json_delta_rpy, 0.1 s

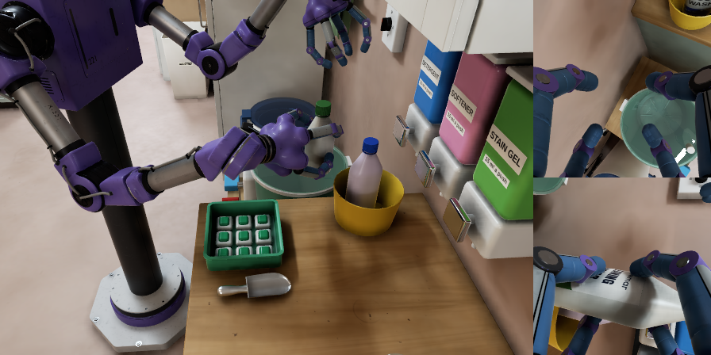R 749 -123 1105, 51 81 -30, 71 -19 68, 65, tips 0 -40 177, 31 -5 176, -1 45 177, -43 3 177. L 758 162 1210, 50 -10 -86, -3 -99 10, 83, tips 0 51 178, 51 -1 179, 0 -52 179, -52 0 179. Camera 858 -929 1622, -23 75 -62, 96 28 -1

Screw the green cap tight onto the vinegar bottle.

{"right": {"position": {"x": 10.9, "y": -19.9, "z": 4.7}, "rotation": {"roll": 0.0, "pitch": -0.1, "yaw": -2.9}, "grip": 0.26}, "left": {"position": {"x": -8.3, "y": 8.9, "z": 2.4}, "rotation": {"roll": -0.2, "pitch": -2.6, "yaw": 1.2}}}
